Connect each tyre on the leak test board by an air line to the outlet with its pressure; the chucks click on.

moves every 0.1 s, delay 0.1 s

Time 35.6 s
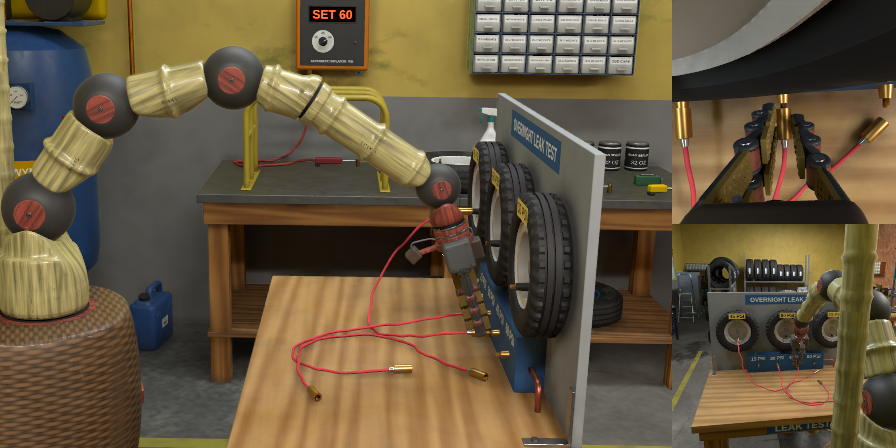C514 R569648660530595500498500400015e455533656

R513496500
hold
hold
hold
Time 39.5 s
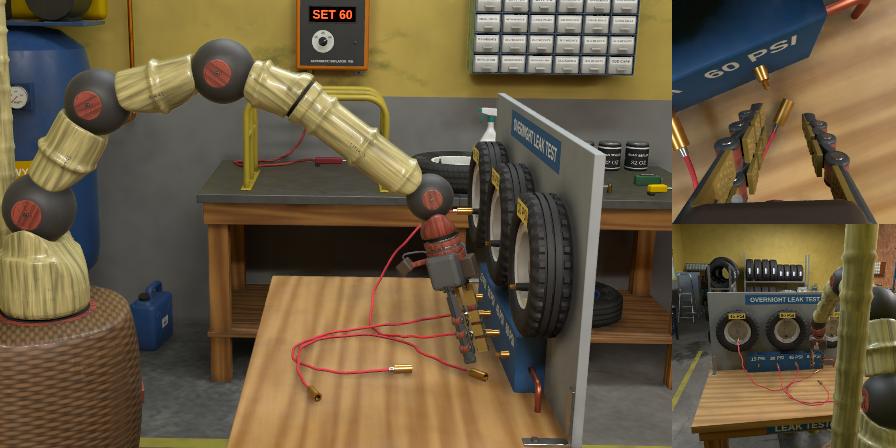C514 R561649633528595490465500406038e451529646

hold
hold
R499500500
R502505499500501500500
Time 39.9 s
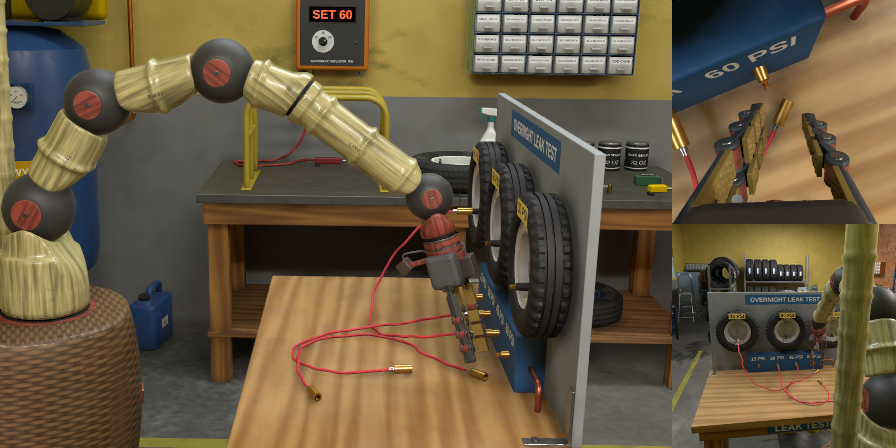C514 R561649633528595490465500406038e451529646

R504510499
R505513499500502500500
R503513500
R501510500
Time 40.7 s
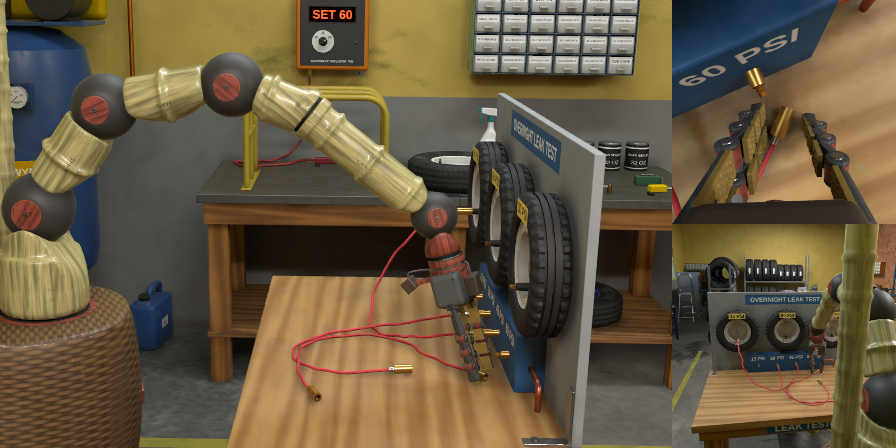C514 R564657632528595489463500407038e455535646

hold
hold
hold
hold
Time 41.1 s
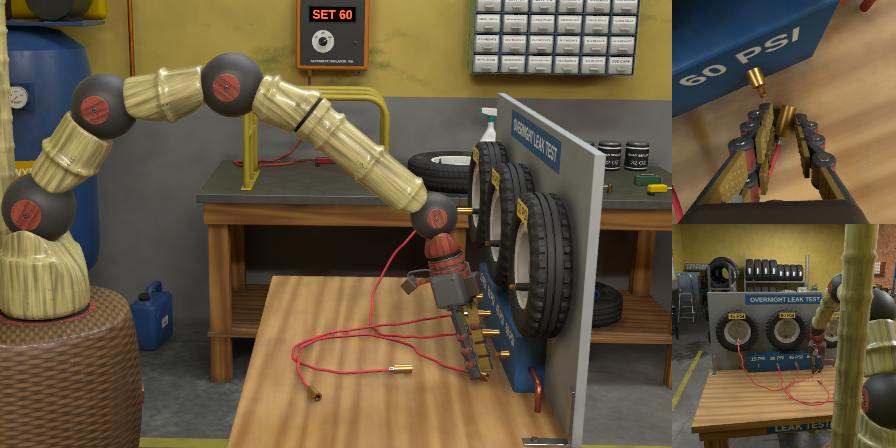C514 R563657632528595489463500407018e455535646

hold
R495491501500497500500
R490484501500493499500
R489481500500488498500
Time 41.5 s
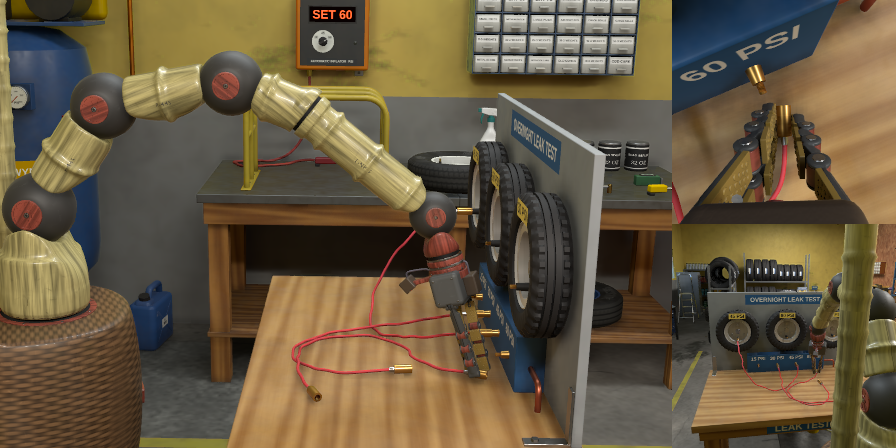C514 R563656632529595489466500406015e454534646

R490484500500484499500
R492487501500482500500
R494487502499483499500
R500491502500488499500
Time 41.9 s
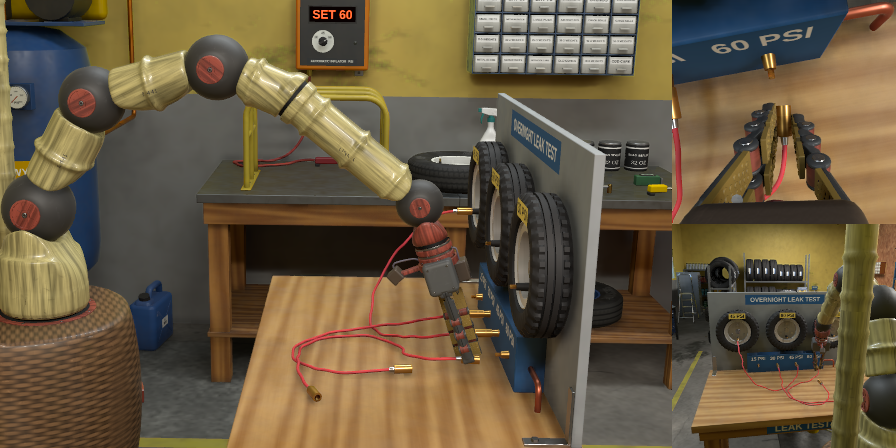C514 R559650632532595497489500401015e449527644

R506493501500492500500
R506497501
R502498501
R498498501500500499500
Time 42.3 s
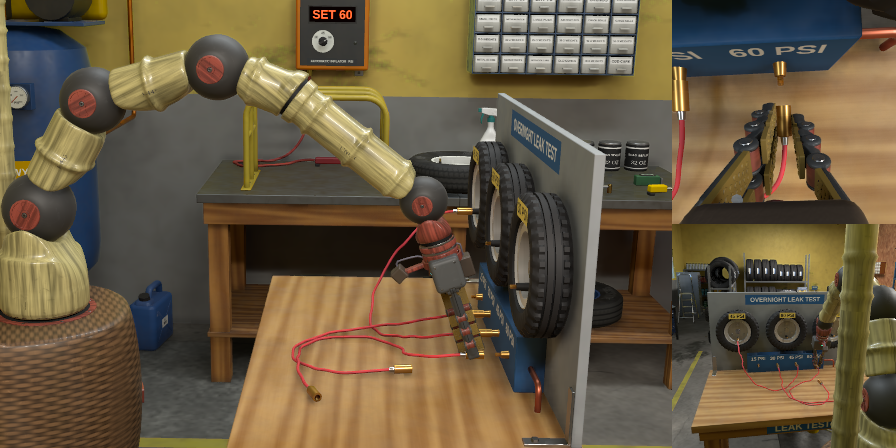C514 R561649633532595500499500400015e449527643

hold
hold
R505498501500500502500
R511498501500500503500
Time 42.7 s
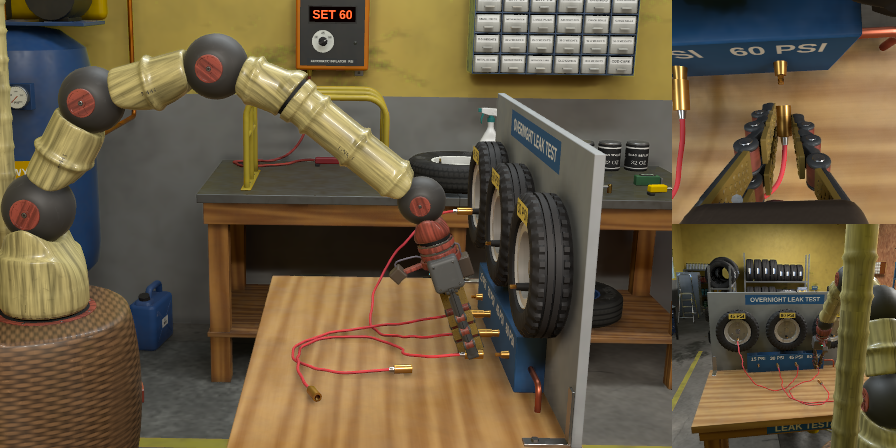C514 R561648633533594500499500400015e448527643

R511498501
R508498501
R506496500
R505496500
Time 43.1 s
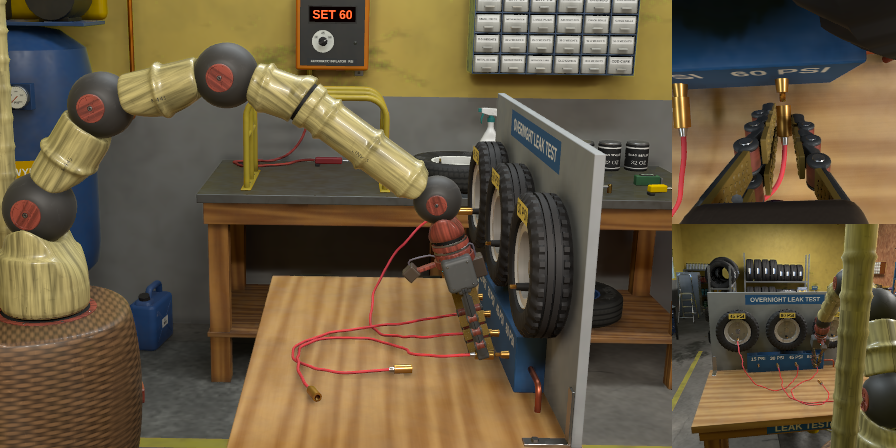C514 R566648633530595500499500400015e452530643

R506497500
R508497501
R510497501
R511496500
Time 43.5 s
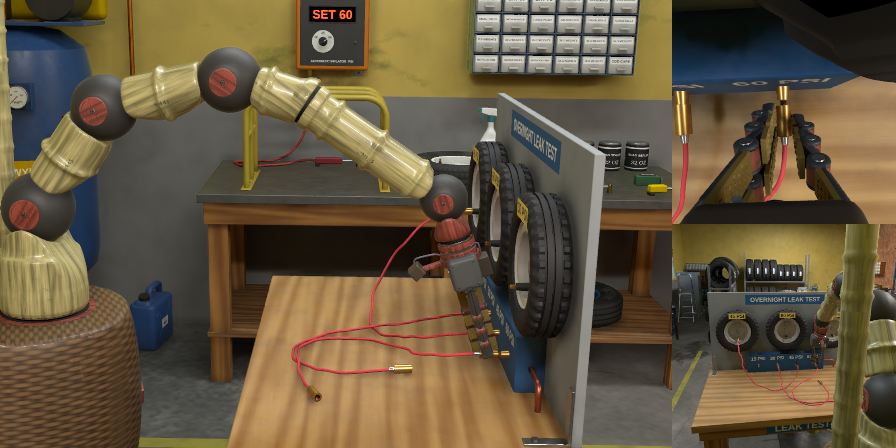C514 R568648633529596500499500400015e455533642

R512496500
R513495500
hold
hold
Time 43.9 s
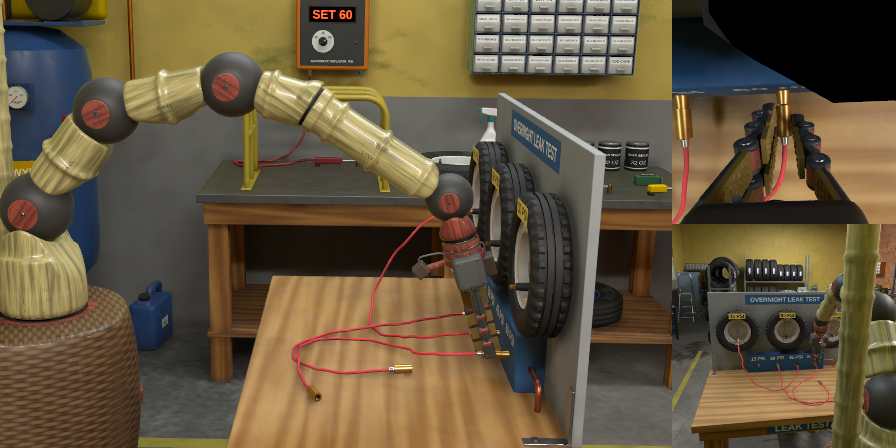C514 R569648633527596500499500400015e456535642

hold
hold
R504497500
R499498500
R496498500
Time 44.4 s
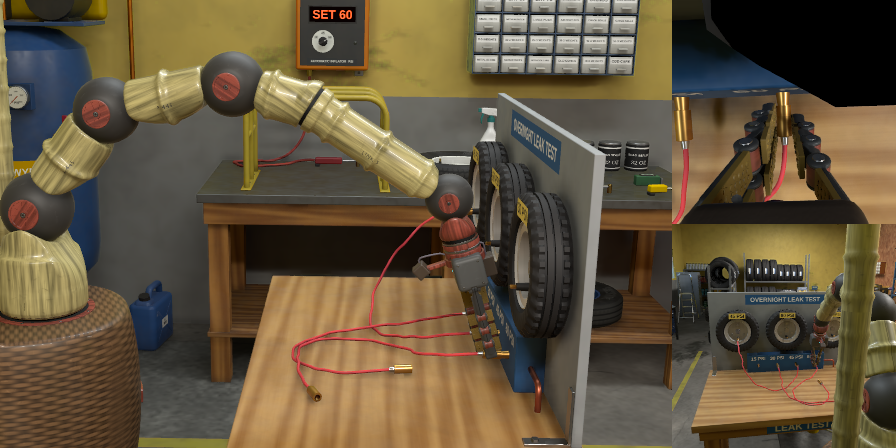C514 R569648633529596500499500400015e456534642

R494498500500500499500
R494498500
hold
hold
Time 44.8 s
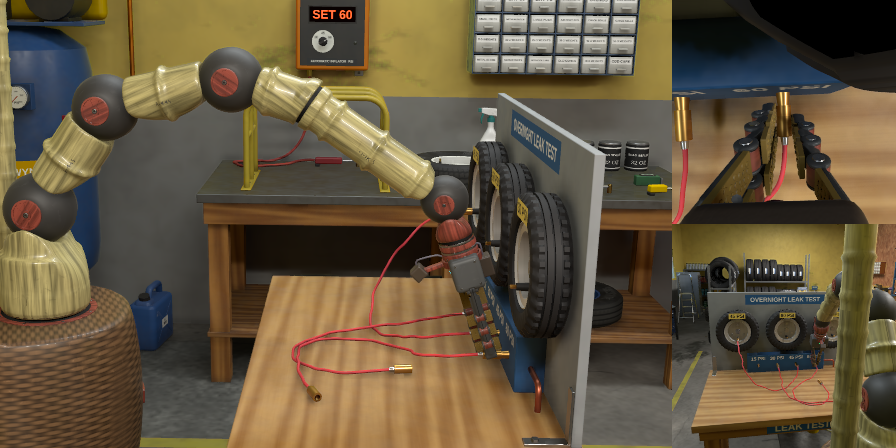C514 R569648633531595500499500400015e454532643

R498496500500500500500
hold
hold
R497496500
R497497500500500500510
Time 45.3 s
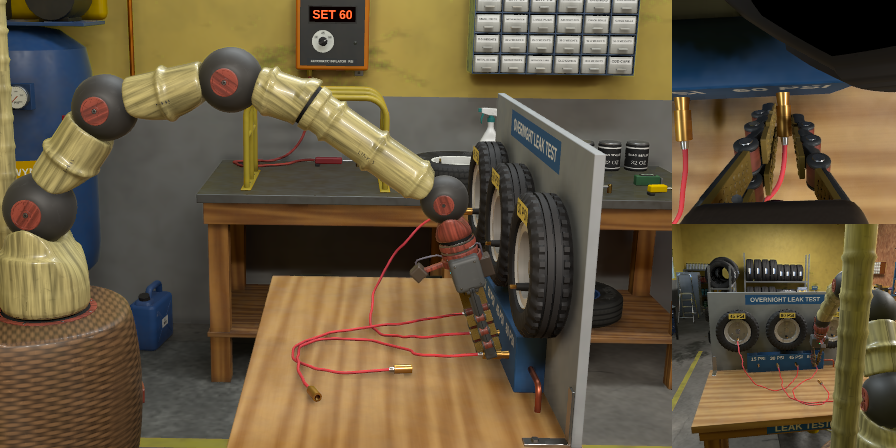C514 R569648633531595500499500400015e454532642

hold
hold
hold
hold
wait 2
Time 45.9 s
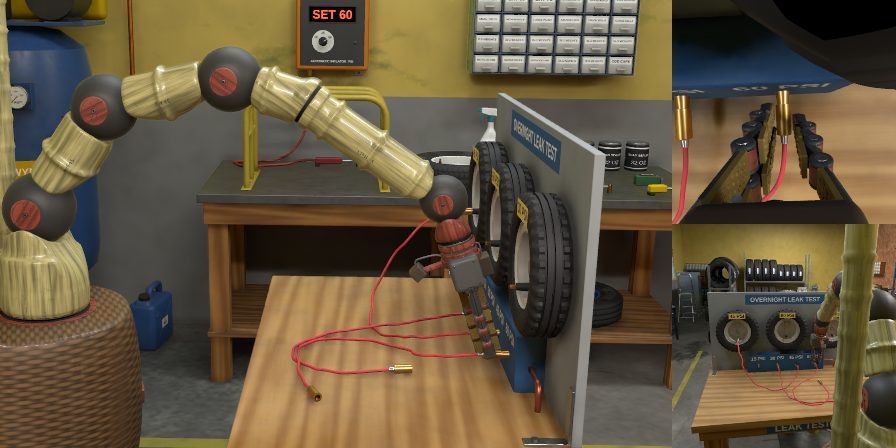C514 R568648633531595500499500400021e454532642

hold
R496495501500500500513
R489485501
R478479501
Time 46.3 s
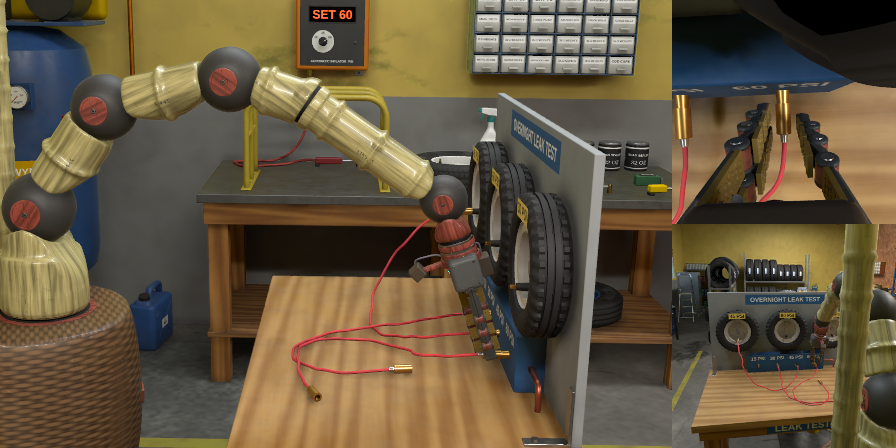C514 R567647633531595500499500400031e452530643

R465480502500498498500
R454487503500496497500
R450493504500495497500
R450498505500495498500
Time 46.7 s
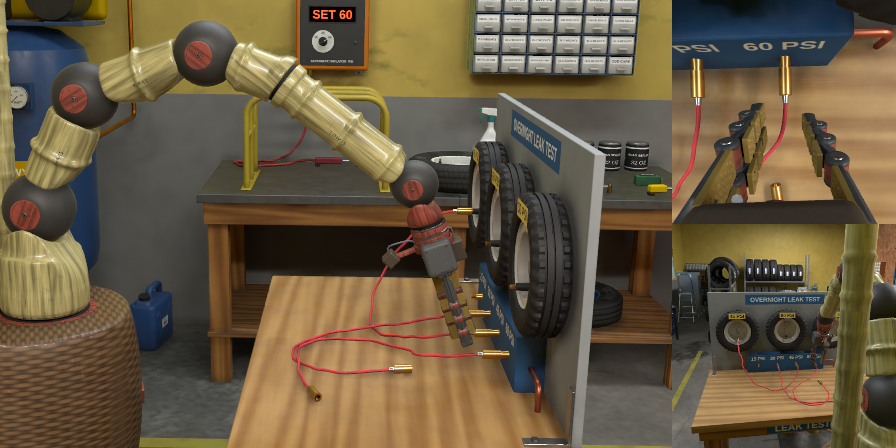C514 R555641634534594501501500400038e442520643

R451502506500495500500
R454505505500495503500
R460508504500495504500
R471512504499496504500
